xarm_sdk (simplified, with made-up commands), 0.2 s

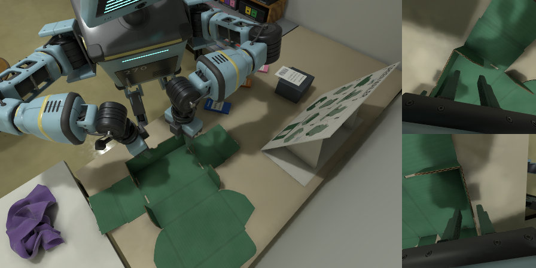R 475 -104 87, -5 20 -98, -98 -22 1, 30. L 494 26 108, -1 -10 -100, 86 51 -6, 36. Base. Camera 885 -44 714, -53 18 -83, 36 93 -3
right.set_servo_cartesian([475.1, -103.7, 87.4, 179.5, 11.7, -77.5])
right.set_gripper_position(236)
left.set_servo_cartesian([494.0, 26.2, 108.4, -176.4, 4.4, 121.0])
left.set_gripper_position(279)
base.move(0.0, 0.0, 0.0)

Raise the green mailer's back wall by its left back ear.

right.set_servo_cartesian([491.3, -132.7, 110.0, 179.2, 10.0, -86.9])
left.set_servo_cartesian([520.4, 38.6, 105.2, -175.3, 0.9, 133.8])
base.move(-0.1, -0.1, 0.0)
